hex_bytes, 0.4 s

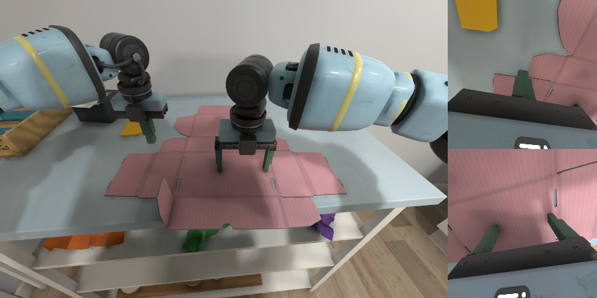R 46 319 319, 0 100 2, 100 0 0, 100. L -197 297 405, 0 100 0, 100 0 -1, 0. Base. Head 0 40. Camera 333, 0 64 77, 100 0 0

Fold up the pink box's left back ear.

80080080080080080017481980B810800800800FF2800800800800800
